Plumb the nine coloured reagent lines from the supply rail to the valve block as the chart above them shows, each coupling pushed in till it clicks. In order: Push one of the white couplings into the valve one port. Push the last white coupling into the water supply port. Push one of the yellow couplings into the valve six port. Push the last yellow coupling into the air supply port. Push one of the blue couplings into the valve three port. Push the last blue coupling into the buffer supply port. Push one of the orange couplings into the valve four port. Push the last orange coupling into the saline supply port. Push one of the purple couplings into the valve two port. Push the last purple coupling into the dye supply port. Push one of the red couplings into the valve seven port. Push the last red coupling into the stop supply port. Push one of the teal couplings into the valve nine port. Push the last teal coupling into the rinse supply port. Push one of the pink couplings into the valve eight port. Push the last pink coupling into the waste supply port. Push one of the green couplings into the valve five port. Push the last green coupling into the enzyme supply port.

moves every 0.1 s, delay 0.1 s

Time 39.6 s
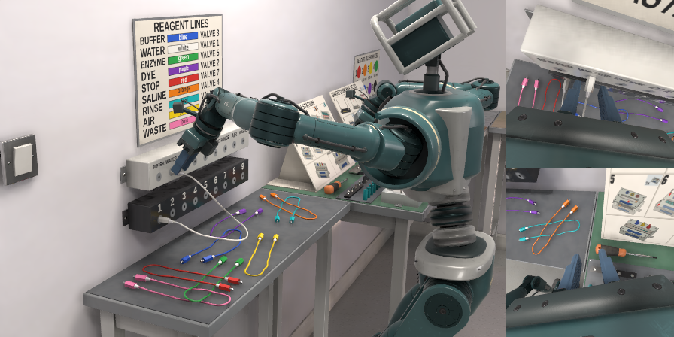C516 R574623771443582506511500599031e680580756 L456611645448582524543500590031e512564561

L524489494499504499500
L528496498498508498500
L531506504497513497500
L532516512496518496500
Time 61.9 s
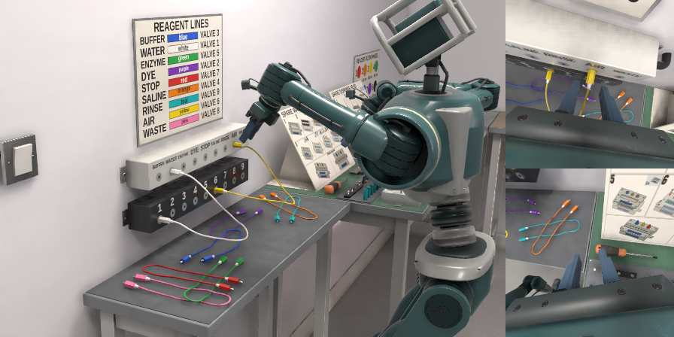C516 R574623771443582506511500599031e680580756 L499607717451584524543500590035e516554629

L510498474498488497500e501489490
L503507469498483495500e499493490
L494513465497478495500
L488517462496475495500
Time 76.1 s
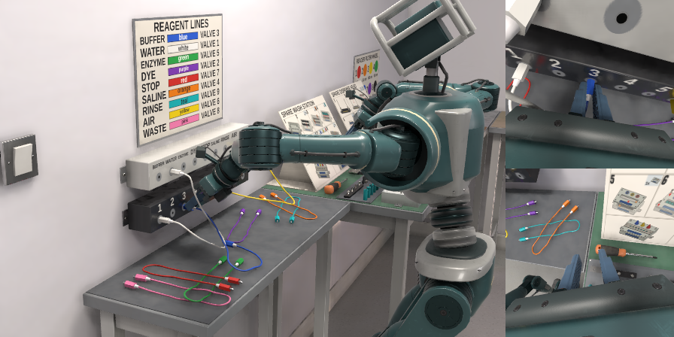C516 R574623771443582506511500599031e680581756 L460640659434569531543500590012e505579570

hold
hold
hold
L500500500
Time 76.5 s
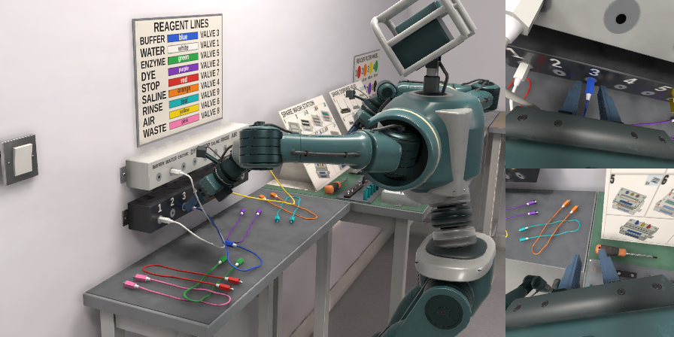C516 R574623771443582506511500599031e680581756 L460640659434569531543500590030e505579570

L502499500
L504496499
L507492496
L511488494
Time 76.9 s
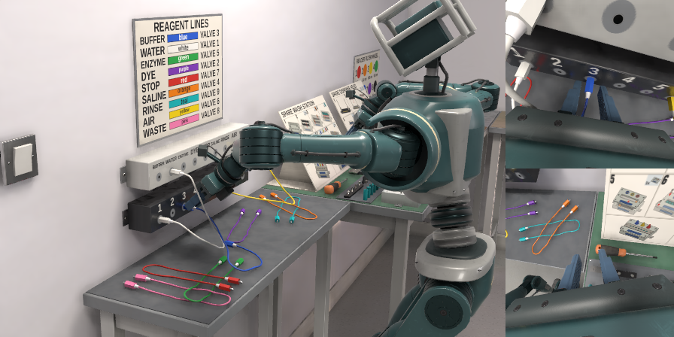C516 R574623771443582506511500599031e680581756 L462638658434569531543500590030e505578569

L516484493
L521479491
L526475488500500499500
L529475486499500498500
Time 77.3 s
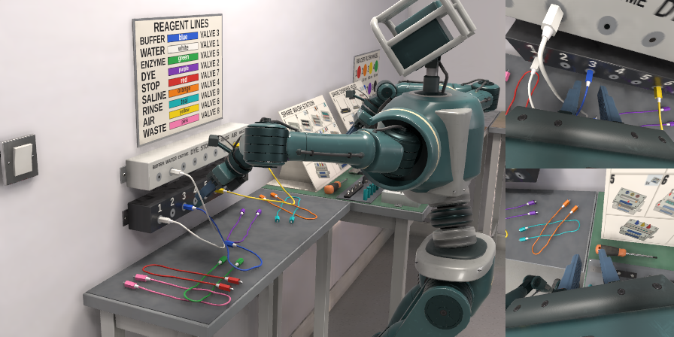C516 R574623771443582506511500599031e680581756 L470630654434569531543500590030e508576564

L530479487498501497500e509486485
L529486489498502496500
L525499495498504496500
L519513502497506495500
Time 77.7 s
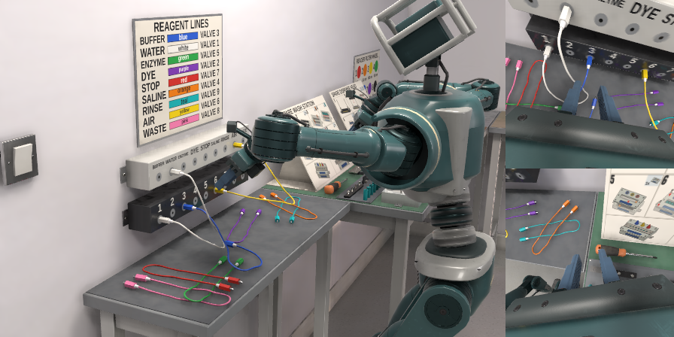C516 R574623771442582506511500599031e680580756 L483622649438572531545500589030e512571557

L512527510497509494500
L506538516497511494500
L502543517496511494500
L501543515496510494500e490510520
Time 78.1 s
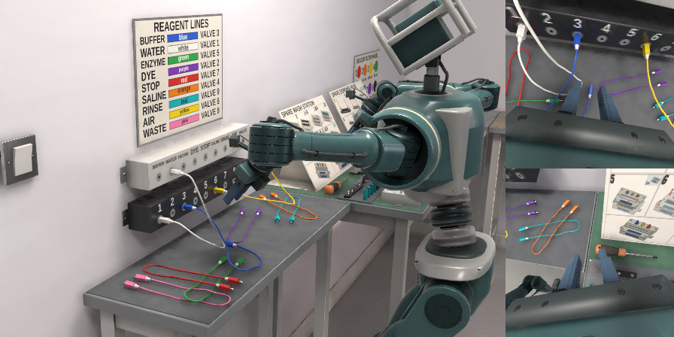C516 R574623771443582506511500599031e680580756 L487636654450579535557500582030e510574560

L501538512496508495500
L500531508497506497500
L500522504499503498500
L500513501
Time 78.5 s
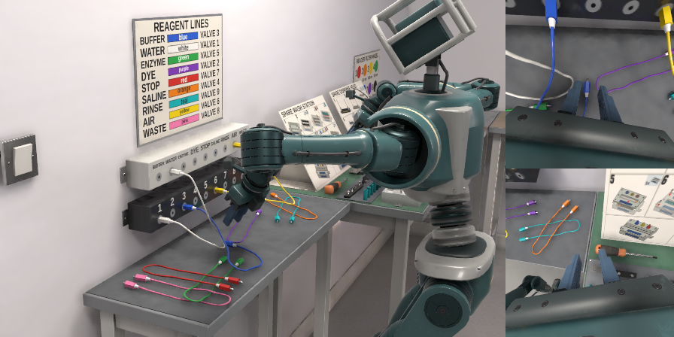C516 R574623771443582506511500599031e680580756 L487651659459584536566500575030e506579567

L500506500
L500502500
hold
hold
L499504500500498500500
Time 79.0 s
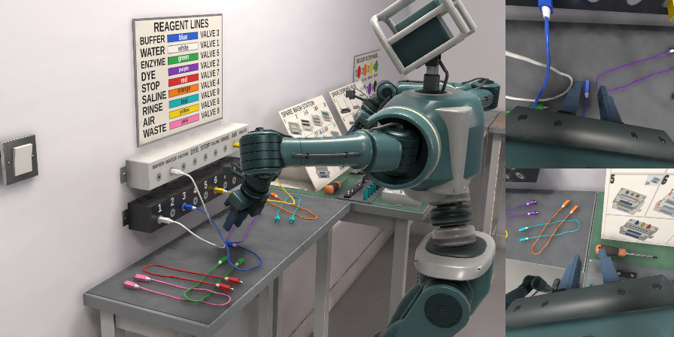C516 R574623771443582506511500599031e680580756 L488654659459584536566500575030e506581568

L499509501500495500500
L498516501500491500500
L497520501499490501500
L498520501499492500500e496510514
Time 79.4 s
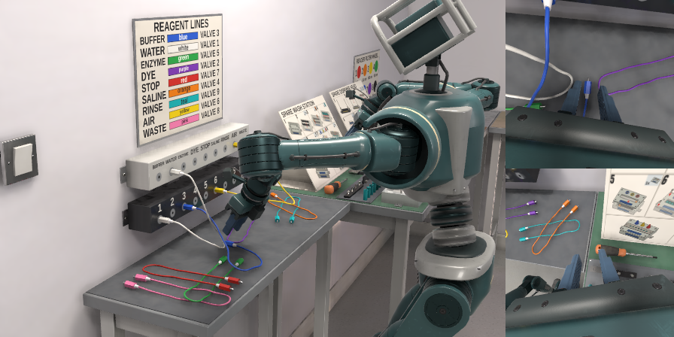C516 R574623771443582506511500599031e680580756 L487658659457584533560499580030e504584571

L499517501500496500500e497506510
Re500501500 L500512500
L500507499
L500504500
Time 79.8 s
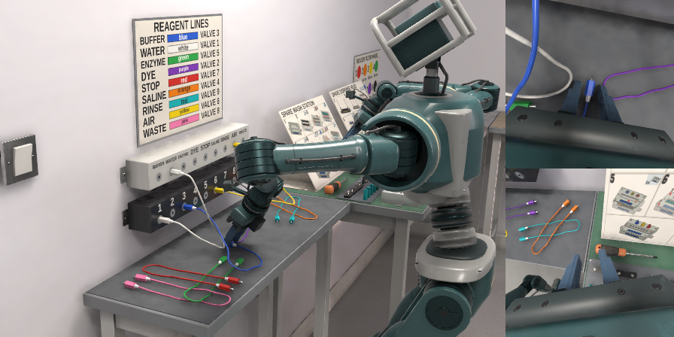C516 R574623771443582506511500599031e680580756 L486665660454584529554500584030e503587575

hold
hold
hold
L500499499500499500470
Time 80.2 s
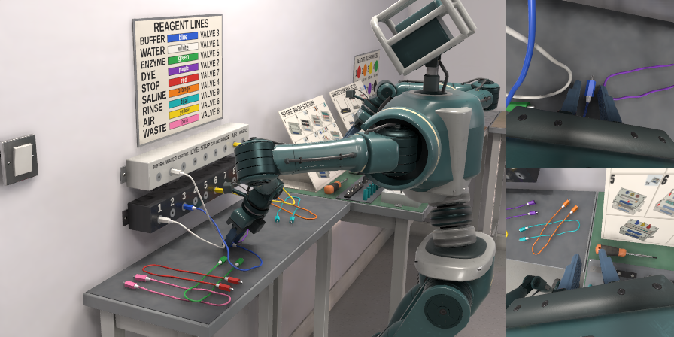C516 R574623771443582506511500599031e680580756 L486667660454584529554500584030e503588575

hold
L500500500500500500500
hold
hold
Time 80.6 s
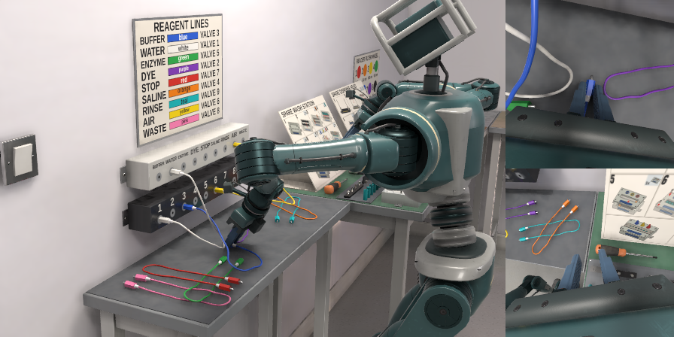C516 R574623771443582506511500599031e680580756 L486666660454584529553500584014e503588575

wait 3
L502499499
L504497498
L509493493499500498500
L514492488498500496500
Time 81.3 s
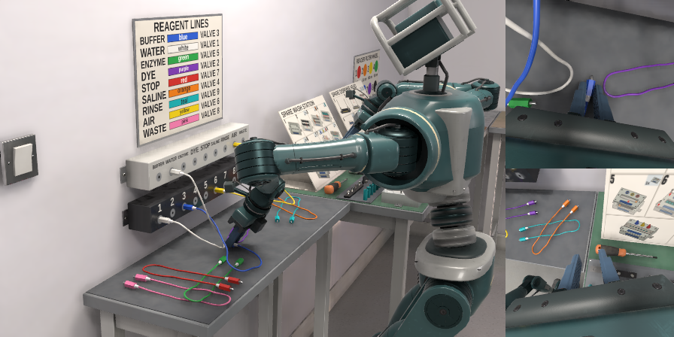C516 R574623771443582506511500599031e680580756 L488665659454584529554500584014e503587575

L521491482496500494500
L526491476495500492500
L529492472494500491500
L528491470494500490500
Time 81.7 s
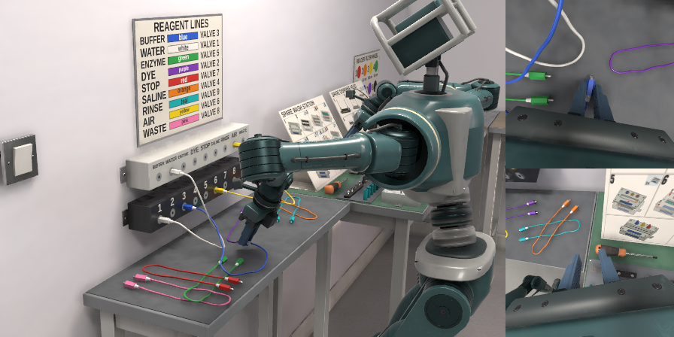C516 R574623771443582506511500599031e680580756 L498661650463590524554500584014e505584568

L523487470496501491500
L515482471498501492500e517487469
L505476472500501493500e523490463
L496471473502502495500e529494459
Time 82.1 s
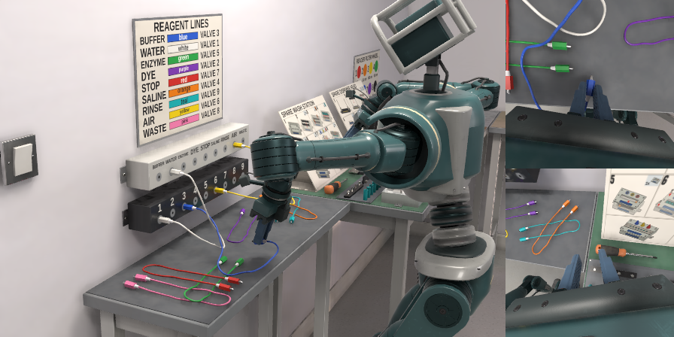C516 R574623771443582506511500599031e680579756 L506654636475595520555497584014e512580556

L490467474503502497500
L487463476504501499500
L484461481503500502500
L482458488503499505500
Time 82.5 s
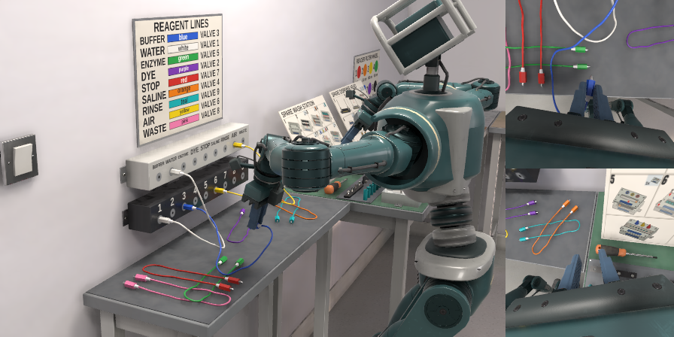C516 R574623771443582506511500599031e680580756 L502639625479594525556491582014e525579538

L480455495502497508500
L478453499502496511500
L476452502502496513500
L473453504502496512500
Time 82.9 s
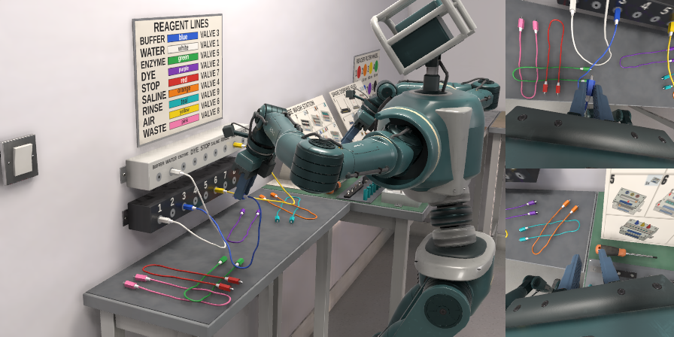C516 R574623771443582506511500599031e680580756 L493618623465590527554496584014e530578535

L469456505502496509500e492483510
L466460506501496506500
L462469506501496503500
L460481506500497502500
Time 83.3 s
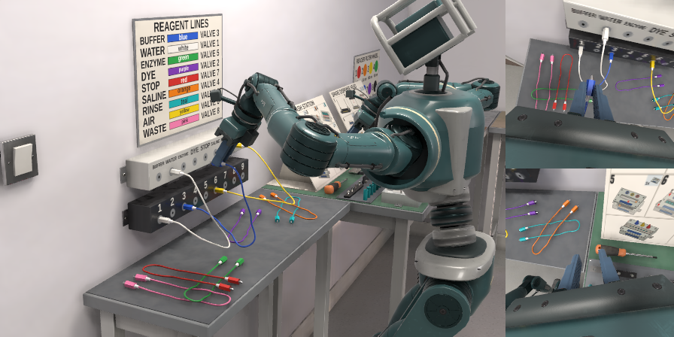C516 R574623771443582506511500599031e680580756 L476598625453584526548500588014e525570541

L461497506500498501500
L465511507500498501500
L472523507500498501500
L479530506e493503508
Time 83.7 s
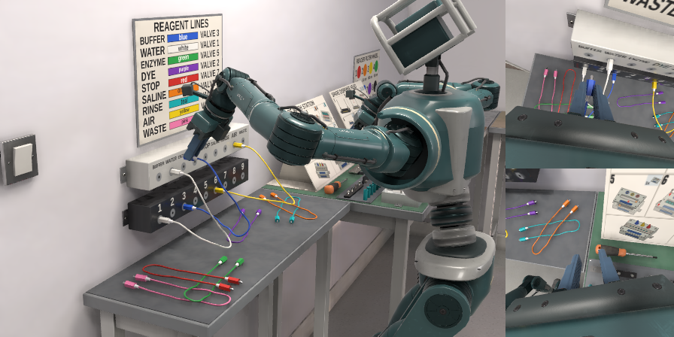C516 R574623771443582506511500599031e680580756 L462600628452584525546500589014e520568546

L485529505e495503506
L488524505
L492517504
L495510502
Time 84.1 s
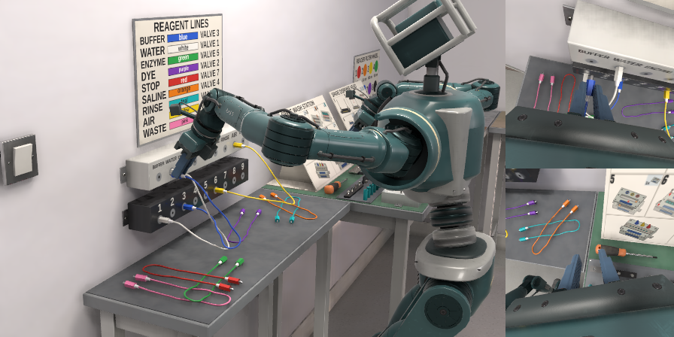C516 R574623771443582506511500599031e680580756 L456612631451584525545500589014e517570549

L498504501
hold
L500500500
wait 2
L496500501
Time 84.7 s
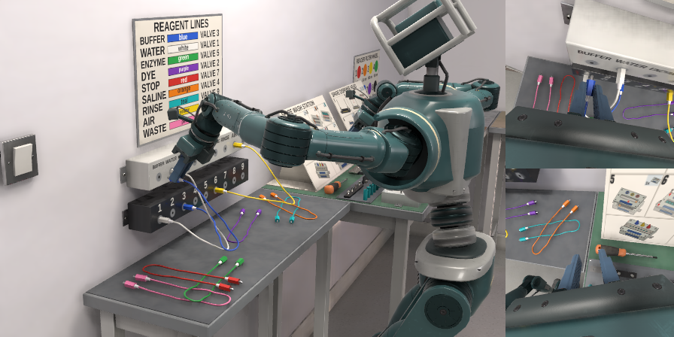C516 R574623771443582506511500599031e680580756 L455613631451584525545500589014e517571550

L492500501
L490500502
L489499503
L490499504
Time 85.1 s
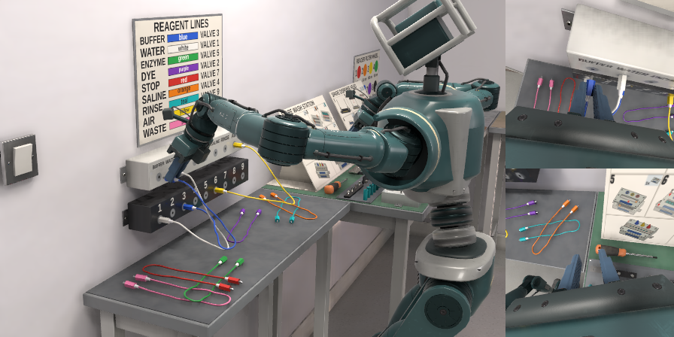C516 R574623771443582506511500599031e680580756 L451613632451584525546500589014e516571552

L492500504
L492500504
L491499504
L490499505
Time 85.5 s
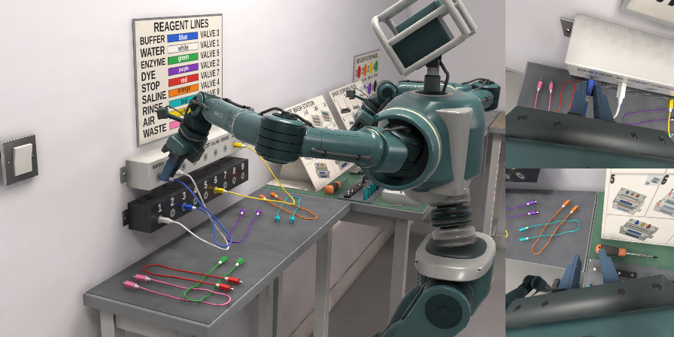C516 R574623770442582506511500599031e680580756 L449613633452584524546500589014e514570554

L489500505
hold
hold
hold
L497500501
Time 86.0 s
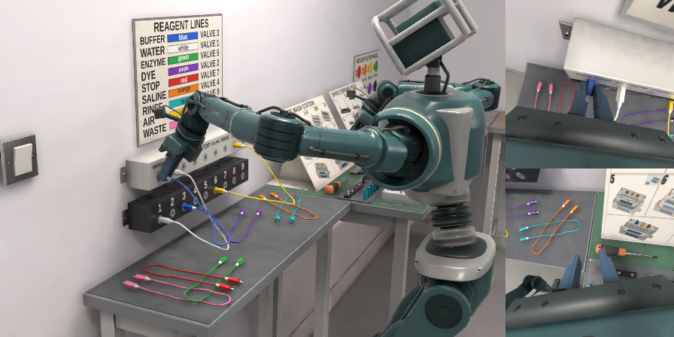C516 R574623770442582506511500599031e680580756 L447613634453585524545500589014e513570556

L501500499
hold
hold
L501499500
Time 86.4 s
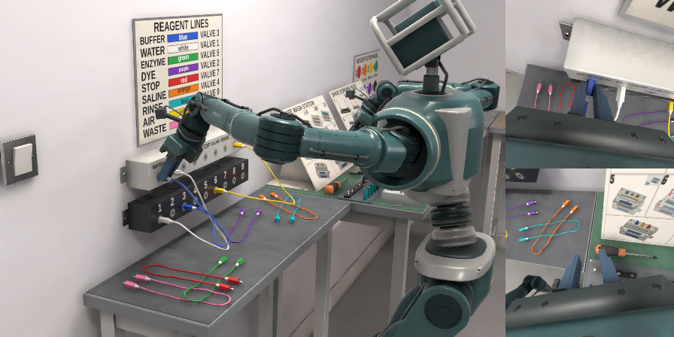C516 R574623771443582506511500599031e680580756 L447613634451584525545500589014e513570555

hold
L501500500500500500517
hold
hold
hold
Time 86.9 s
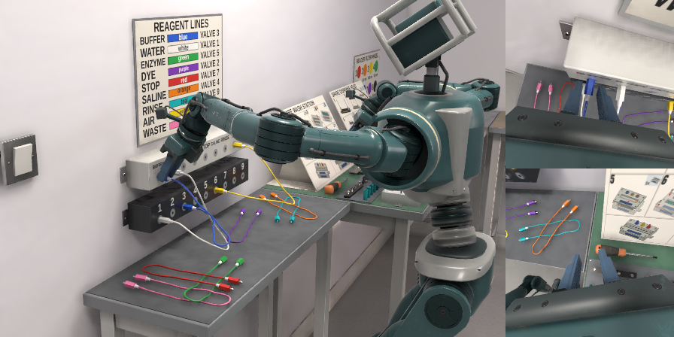C516 R574623771443582506511500599031e680580756 L448613634451584525545500589030e513570555

R499501500 L500499499
R495503499500503499500 L502497499
R489505498500507499500 L504495499
R480509497500513500500 L507492497
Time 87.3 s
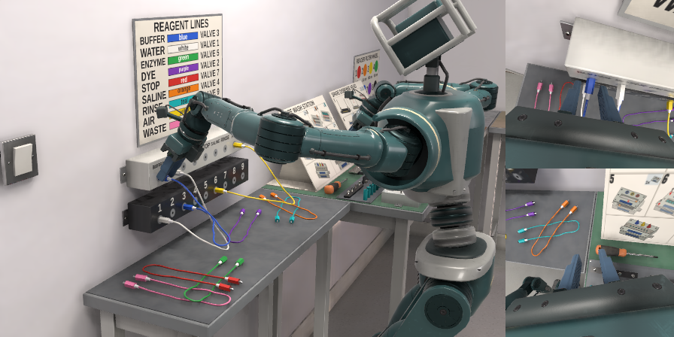C516 R573624770444582508514500599031e679580757 L448612633451584525545500589031e514570555

R472514496500518500500 L511489494e506495492
R465518494500522499500 L517488490e509496488
R460520493499526499500 L522488487500501500500e513500482
R457521493499527500500 L525493482500503500500
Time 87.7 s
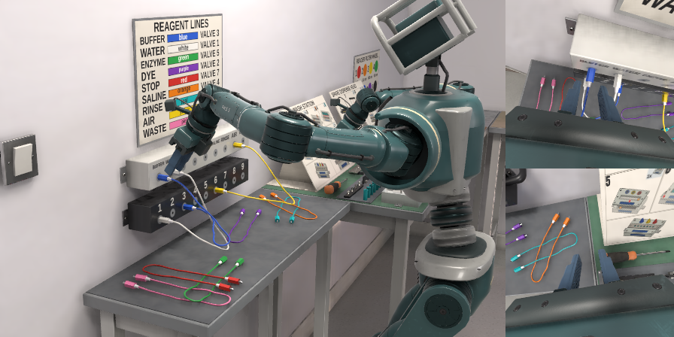C516 R559631768449583524542500591031e665583767 L454607630451584525546500589031e517569551

R457521493500528500500 L528500478500505500500
R457522494500528499500 L529508473501506500500
R457522494500526499500e424521500 L528514469501508500500
R460523496500523500500e435518493 L528518467500510500500
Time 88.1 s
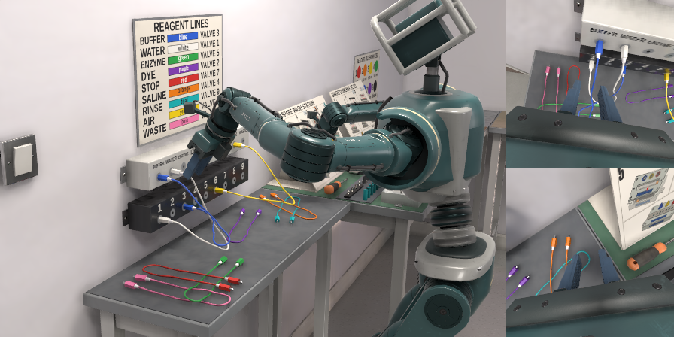C516 R540641765464584542576500565031e632595775 L467608619452583529552500585031e526574539

R463524500500519500500e447516489 L528520467500510501500
R469524503499512500500 L528520467501509501500
R475520505500507500500 L527520468501509500500
R484514506 L523517472500509500500
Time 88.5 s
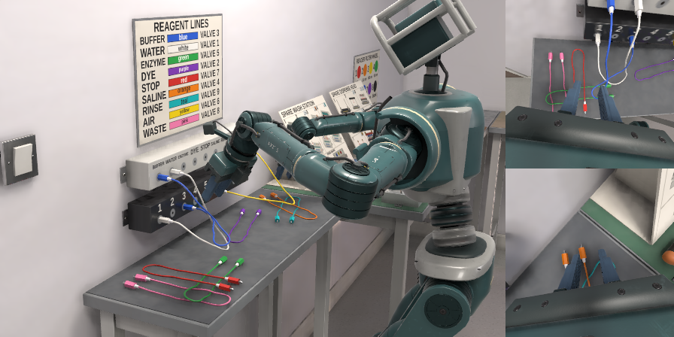C516 R524651765476584549589499545031e607602770 L479617604456582537564500576031e544587525

R491509505 L518514477500507500500e535522489
R496505504 L514510484500505500500
L509506490500503500500
L504503495
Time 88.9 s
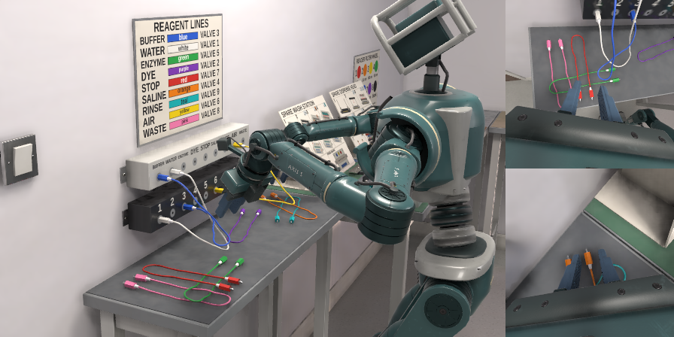C516 R521655767477584550590499543031e603604768 L487622595460582541572500570031e560596520

hold
hold
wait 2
R498507499
R496515498499499501500
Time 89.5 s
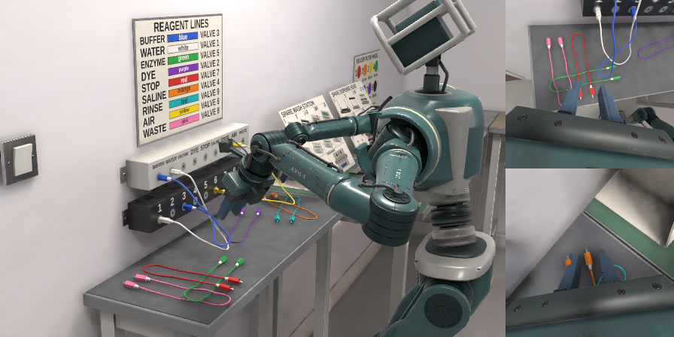C516 R521655767477584549590499544031e603604768 L487623594460582541572500569031e561597520

R495521498499498501500 L500501500
R496523498
R498519498500499500500
R499513499
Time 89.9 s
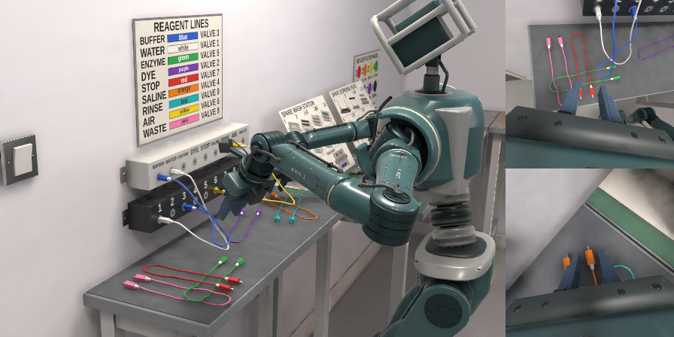C516 R519663766475584548589501545031e602608767 L487623594460582541572500569031e562597520

R500506500
hold
hold
hold
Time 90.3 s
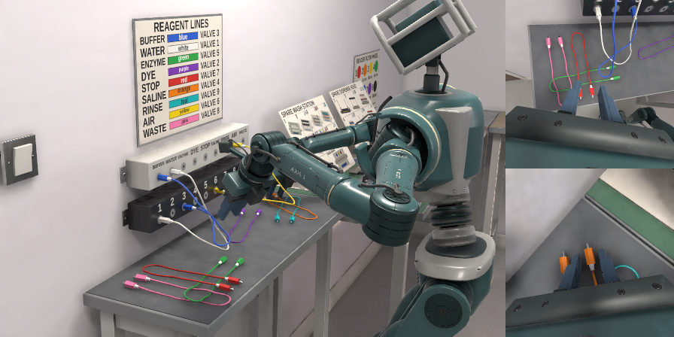C516 R519666766475584548589501545031e602609766 L487623594460582541572500569031e562597520

R500500500500500500470
hold
hold
hold
hold
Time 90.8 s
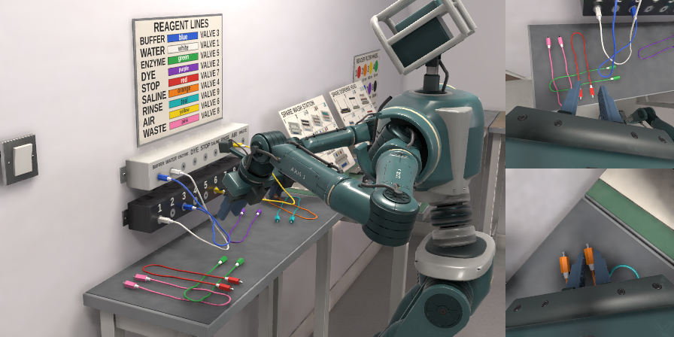C516 R519666766475584548589501545013e602609766 L487623594460582541572500569031e562597520

hold
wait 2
R500496500
R500491500
R500482500e499490503
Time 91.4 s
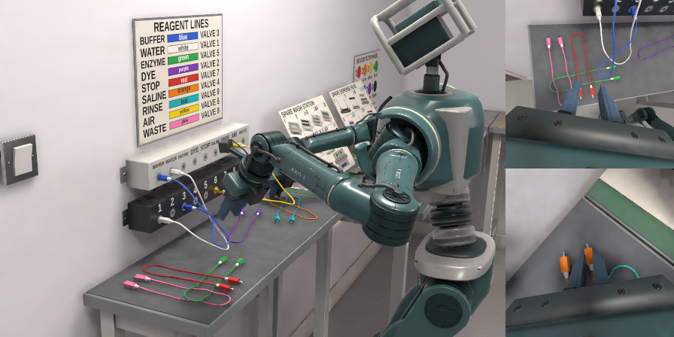C516 R519666766475584548589501545012e602609766 L487623594460582541572500569031e562597520

R500474498e499486504
R501466493499498500500
R502459488499497500500
R504455481499495500500
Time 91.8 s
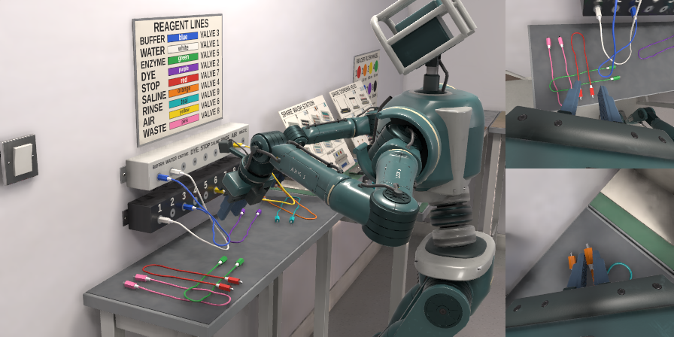C516 R519655764474584547588501547012e602604768 L487623594460582541572500569031e562597520

R505455476498494500500
R506455473497493500500
R506455472497493500500e496481502
R506454472498493500500e494479501
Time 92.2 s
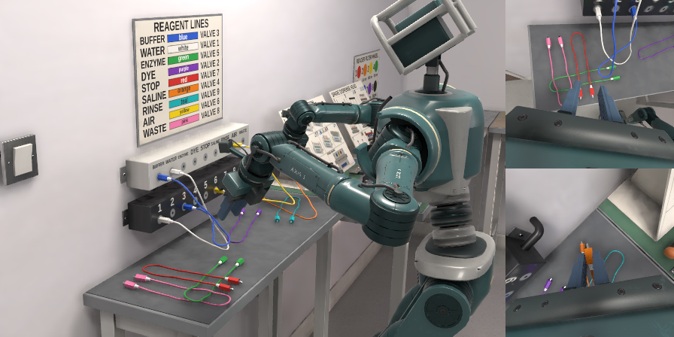C516 R521634754469585542584503555012e602598769 L487623594460582541572500569031e562597520

R505454473498493501500e492480499
R504453475498492501500e490478497
R504452477499492501500e493469498 Le500501500
R504451479500493502500e498459498
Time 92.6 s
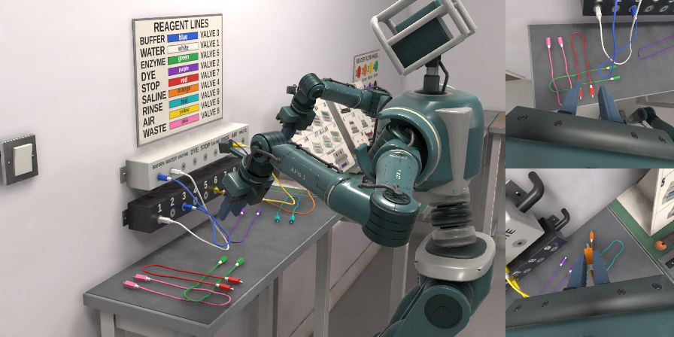C516 R524614742464586536577506564012e599588769 L487623594460582541572500569031e561597520

R504451481500493503500e502458497
R503449485501493504500e503464496
R502449489501493505500e504469495
R501450491501493505500e506469494
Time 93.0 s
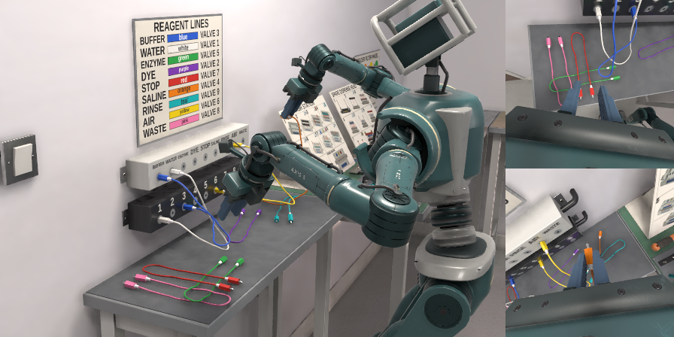C516 R526591734456584532569508572012e599571768 L487623594460582541572500569031e561598520

R501451493502494505500e506472494
R501455494502495506500e504479494
R501461495503495506500e503484495
R500466497503494505500
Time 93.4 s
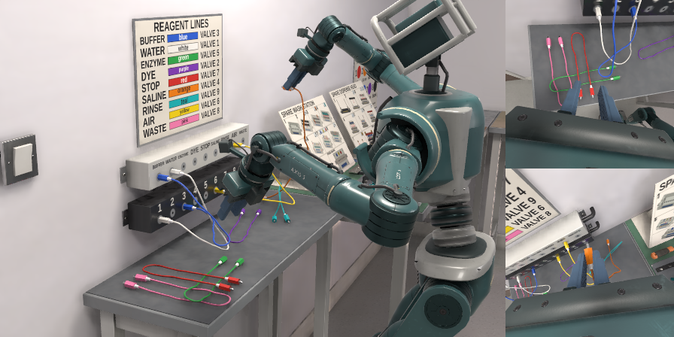C516 R526570730446579529561512579012e601559765 L487623594460582541572500569031e561598520

R500468498503494505500
R500467498504495505500 L500500500
R499463498504495506500
R497457496503495505500e500481490
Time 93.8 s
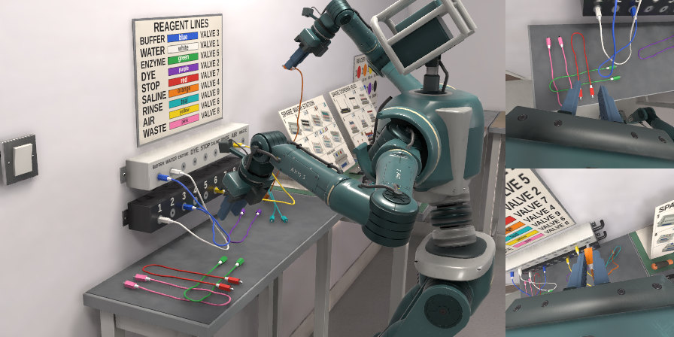C516 R526554729438573528552512584012e602554763 L487623594460582541572500569031e561598520

R496451493503496504500e503471484
R494448489502497504500e500469479
R492448486502496504500e493472476
R489451483501496504500e489475474
